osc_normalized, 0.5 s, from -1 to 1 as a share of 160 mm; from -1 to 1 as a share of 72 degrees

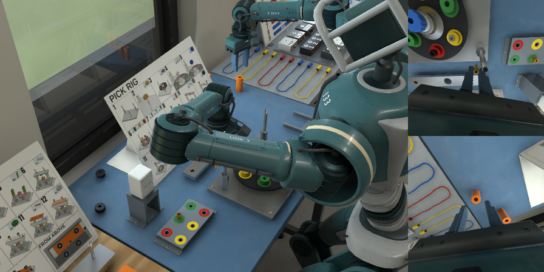R 583 -359 910, 0 0 -100, 26 97 0, 40. L 385 107 905, 0 0 -100, 26 97 0, 13. Base. Camera -139 934 1780, 44 -64 -63, -83 -56 -1

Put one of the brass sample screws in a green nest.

[0.000, 0.000, 0.000, 0.000, 0.000, 0.000, 0.26, -0.254, -0.691, 0.069, 0.000, 0.000, 0.000, 1.00, 0.000, 0.000, 0.000]
